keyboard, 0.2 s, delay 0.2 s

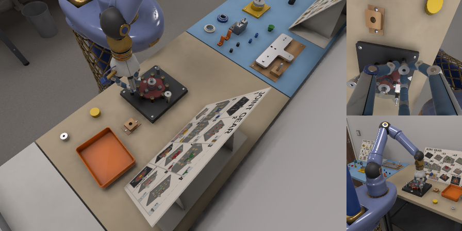R -141 589 439, -2 100 -2, -46 1 89, 23, tips 0 -20 146, 16 10 146, -18 9 146. Base. Camera 1517, 3 88 47, 100 -3 0

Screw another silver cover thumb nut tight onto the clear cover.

> q23 j1 z7 index 3 1 -1 middle -1 1 0
